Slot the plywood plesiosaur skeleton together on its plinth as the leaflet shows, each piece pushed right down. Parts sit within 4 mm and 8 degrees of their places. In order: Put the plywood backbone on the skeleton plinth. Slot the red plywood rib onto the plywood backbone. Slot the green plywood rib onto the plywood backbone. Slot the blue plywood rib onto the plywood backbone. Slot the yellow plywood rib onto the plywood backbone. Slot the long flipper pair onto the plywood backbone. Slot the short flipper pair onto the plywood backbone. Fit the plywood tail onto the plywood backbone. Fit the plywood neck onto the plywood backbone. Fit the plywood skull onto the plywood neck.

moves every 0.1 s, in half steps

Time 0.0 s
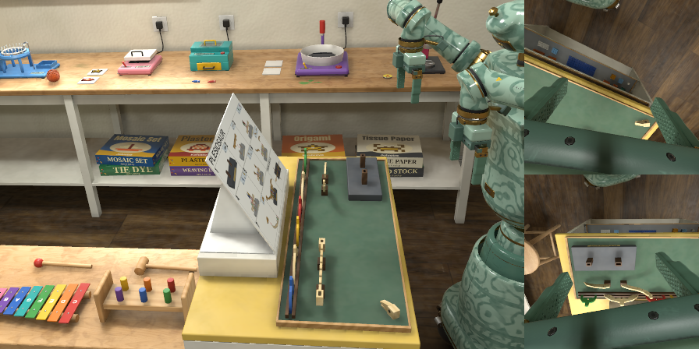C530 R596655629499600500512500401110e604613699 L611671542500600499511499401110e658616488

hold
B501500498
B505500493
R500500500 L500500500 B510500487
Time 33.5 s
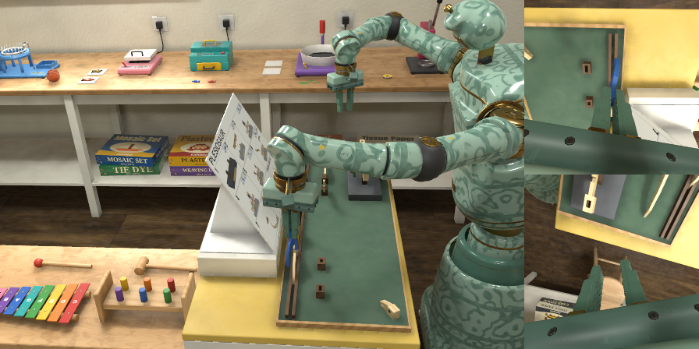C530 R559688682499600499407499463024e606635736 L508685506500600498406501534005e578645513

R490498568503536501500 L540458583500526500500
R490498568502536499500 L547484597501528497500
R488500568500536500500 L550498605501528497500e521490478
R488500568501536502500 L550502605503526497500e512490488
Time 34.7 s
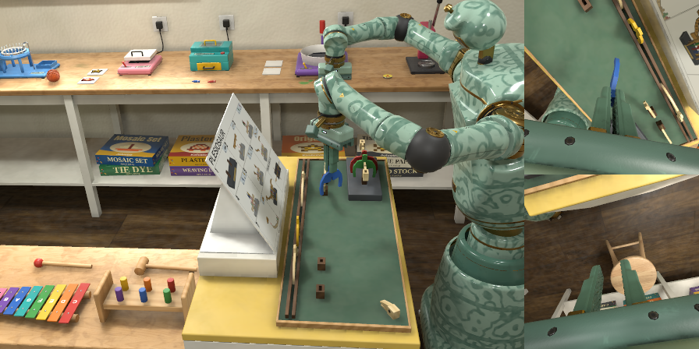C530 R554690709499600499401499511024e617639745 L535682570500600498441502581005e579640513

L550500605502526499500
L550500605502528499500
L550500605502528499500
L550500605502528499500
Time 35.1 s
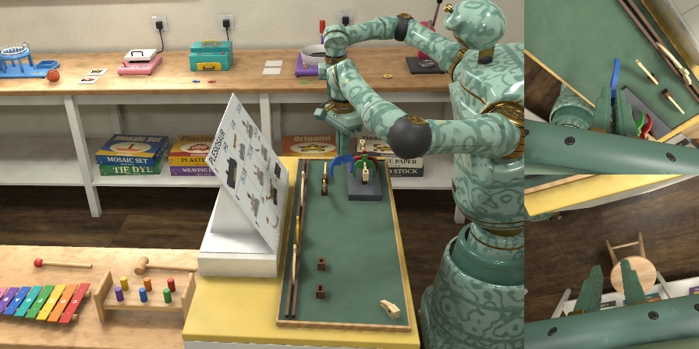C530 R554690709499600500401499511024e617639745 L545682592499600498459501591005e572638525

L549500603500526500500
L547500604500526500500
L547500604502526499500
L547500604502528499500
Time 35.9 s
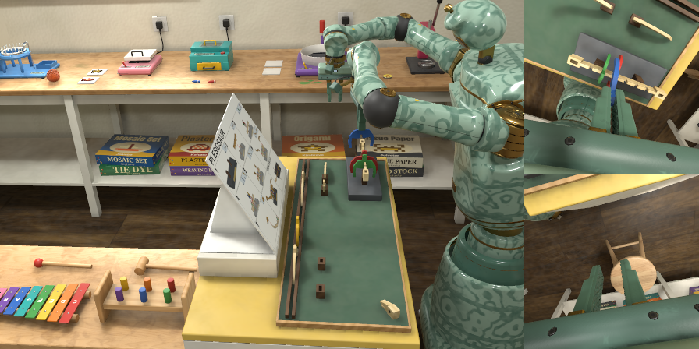C530 R554690709499600500401499511024e617639745 L564685635500600498497502600005e564636562

L528564560503524501500
L514578533502522499500
L506568513502514499500
L502546504
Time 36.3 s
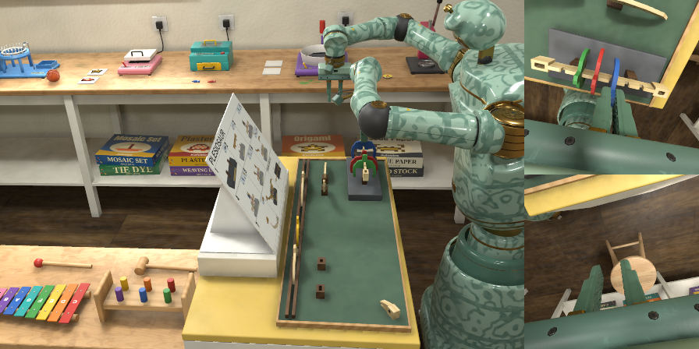C530 R554690709499600500401499511024e617639745 L567699642500600499510501599005e563648571

L502522499
hold
hold
hold
L502502499
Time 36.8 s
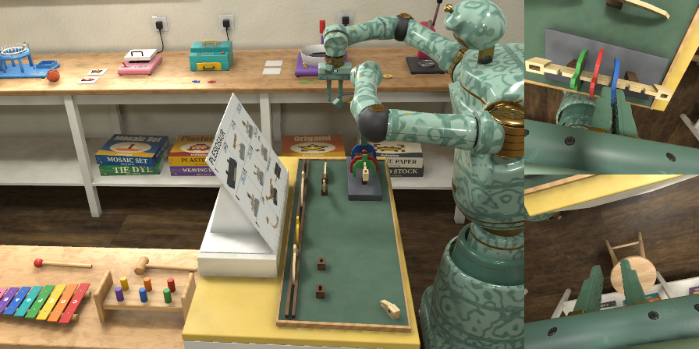C530 R554690709499600500401499511024e617639745 L567701642499600499510501600005e563650571

L502504499501502502500
L501510497
L501514497500500500500
L500516500
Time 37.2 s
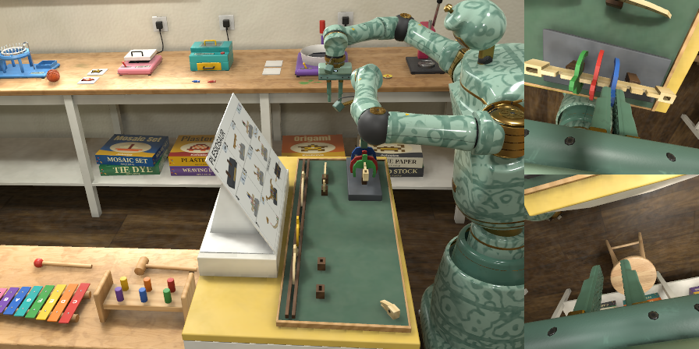C530 R554690709499600500401499511024e617639745 L567703642499600499510501599005e563651570

L500514500
L502514499
L502516499
L500518500
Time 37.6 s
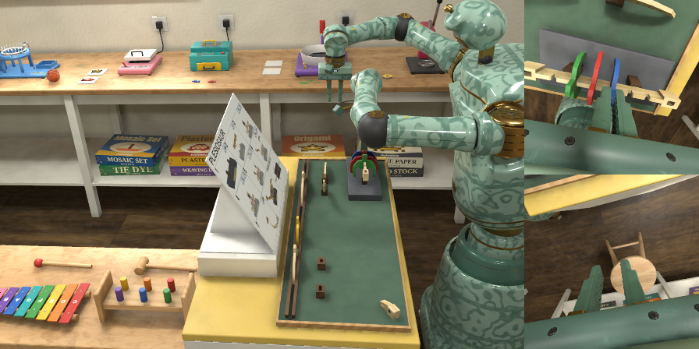C530 R554690709499600500401499511024e617639745 L567707642499600499510501599005e563654570

L500516500
L502508499
hold
hold
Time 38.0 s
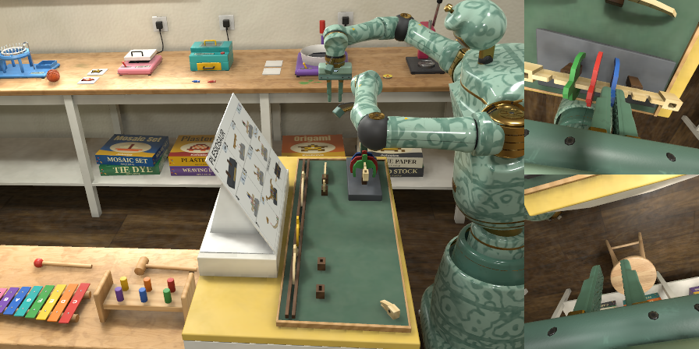C530 R554690709499600500401499511024e617639745 L568708642499600499510501599005e563655570

hold
L500506500500500500510
hold
hold
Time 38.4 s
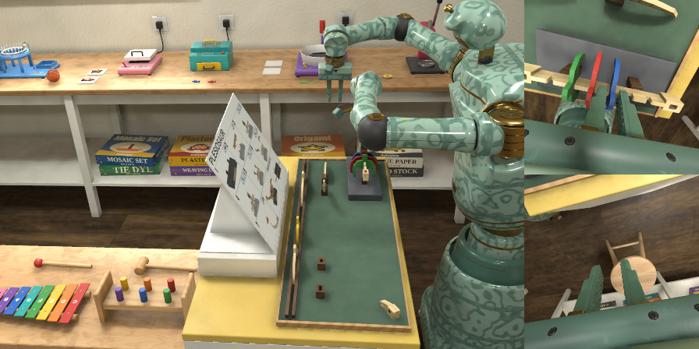C530 R554691709499600500401499511024e617639745 L567709642499600499510501599015e563656570

hold
L502490499
L502470499
L498450496500498500509
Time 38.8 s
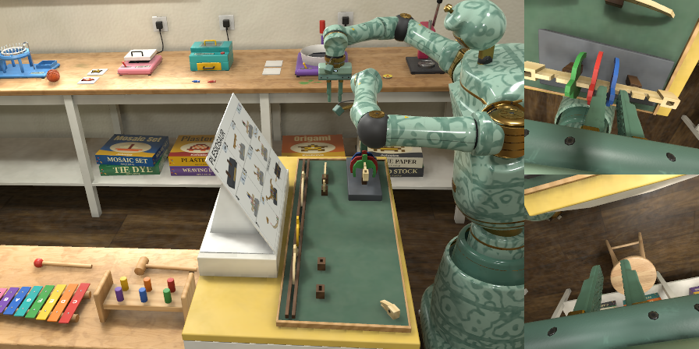C530 R554690709499600500401499511024e617639745 L567705642499600499510501599015e563654570

L494434492500490500500
L487430480500482500500
L474440459500472500500
L459458441500466500500e500470445
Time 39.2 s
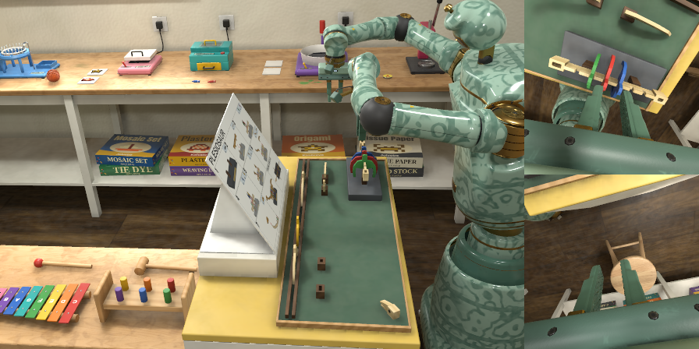C530 R554690709499600499401499511024e617639745 L563692636499600500494500600024e563643565

L450478430500464500500
L448492426500462500500
L449496424498462501500
L449498424498464501500
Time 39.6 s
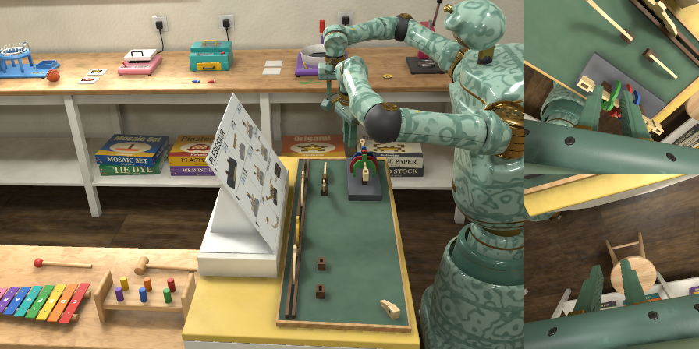C530 R554690709499600499401499511024e617639745 L552690620498600499468500595024e564641551

L448498425500464500500
L448500425500462500500
L448500425500462500500
L448498425498464501500
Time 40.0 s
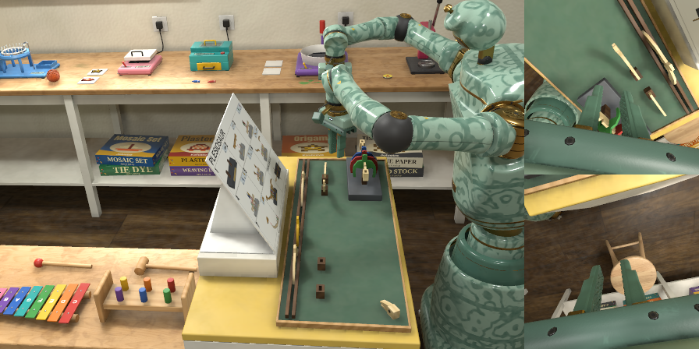C530 R554690709499600499401499511024e617639745 L541690604499600499443500582024e566641538

L448498425497464499500
L448498426500464500500
L448500426500464500500
L448500426500464500500
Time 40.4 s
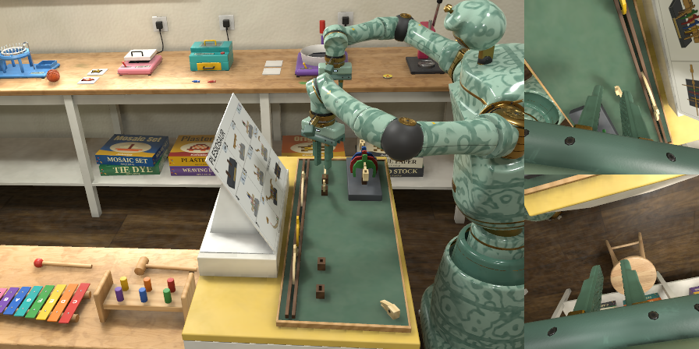C530 R554690709499600499401499511024e617639745 L530690588500600499424501564024e569641529

L448498425498462501500
L448498425498462501500
L448502425498464501500
L452514429501464502500
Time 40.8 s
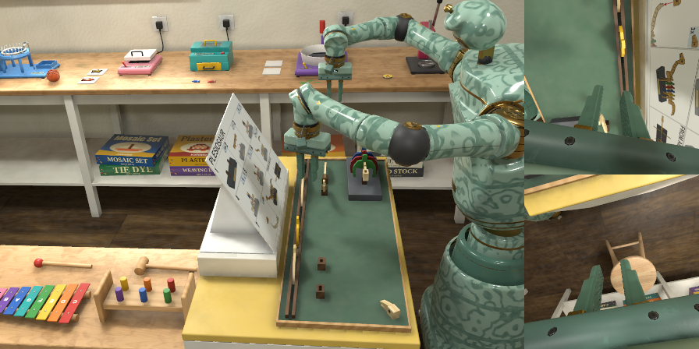C530 R554690709499600500401499511024e617639745 L519691572500600498409501541024e572642524

L457534436501464502500
L465554450498464501500
L478572470498466501500
L490572487499472503500
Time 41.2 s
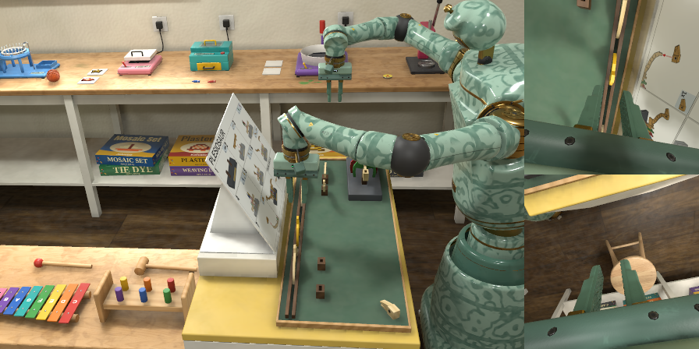C530 R554690709499600500401499511024e617639745 L512703562501600498401501517024e572647522

L498556494501484502500
L501532497
L502514499500498500500
hold
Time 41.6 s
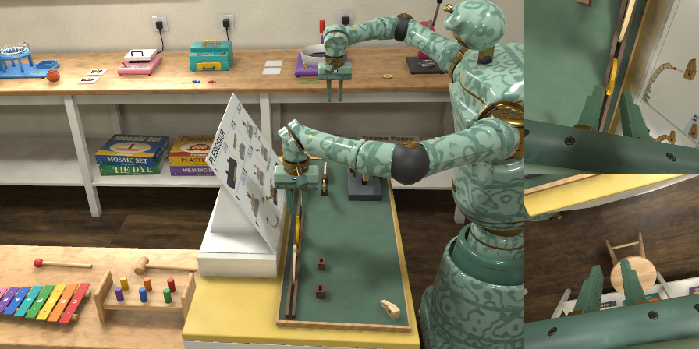C530 R554690709499600500401499511024e617639745 L512710562500600498401501512024e572651522

hold
L501498502
L501502502
L501510502
L500520500
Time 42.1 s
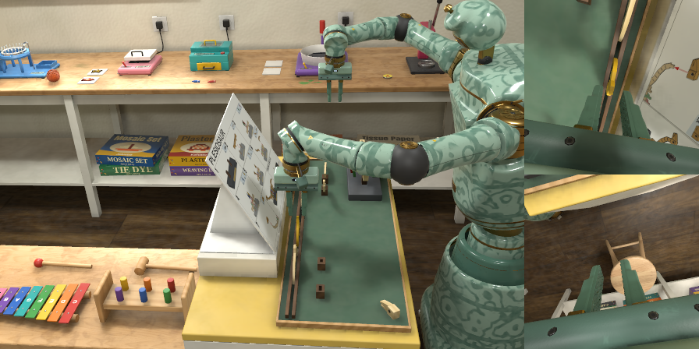C530 R554690709499600500401499511024e617639745 L512711562500600498401501512024e572652522

L500526500
L502526499
L503522501
L500516500
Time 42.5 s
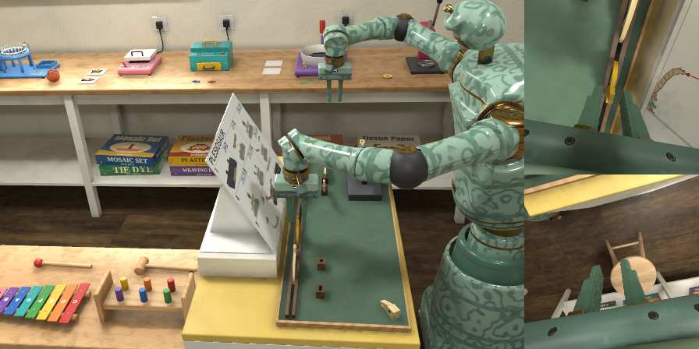C530 R554690709499600500401499511024e617639745 L512716562500600498401501512024e571655522

L500510500
L502504499
hold
hold
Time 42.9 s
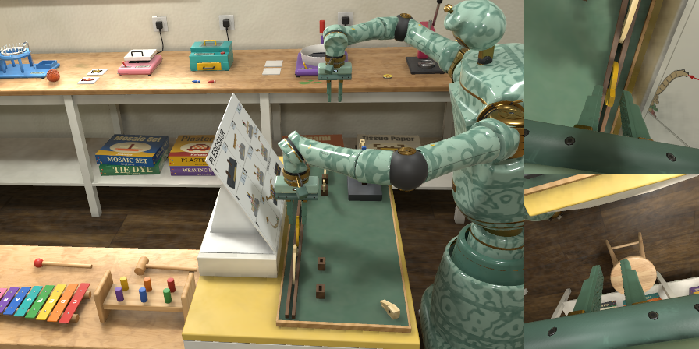C530 R554690709499600500401499511024e617639745 L512718562500600498401501512024e571656522

L500498500500500500476
hold
hold
hold
hold
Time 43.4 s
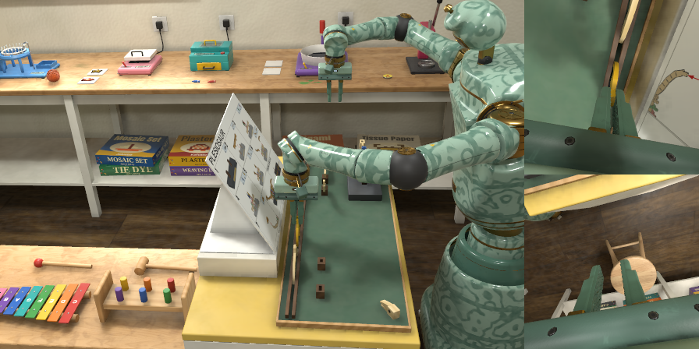C530 R554690709499600500401499511024e617639745 L512717562501600498401501512005e571656522

L500482500
L502462499501502502500
L503432501501510502500
L501408502501522502500
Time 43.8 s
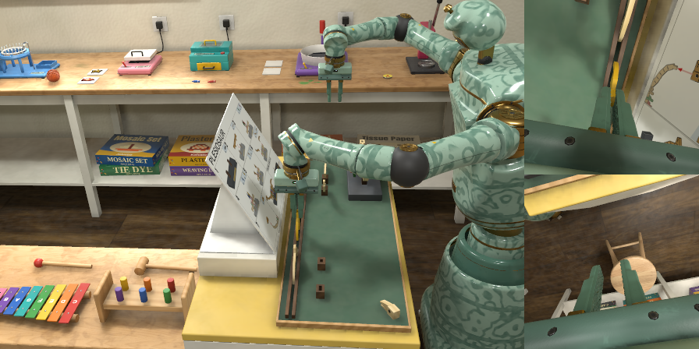C530 R554690709499600500401499511024e617639745 L512710562500600498401500515005e572652521

L503396503500530500500
L508394508497536499500
L518404527499536498500e499446518
L532420549500536500500
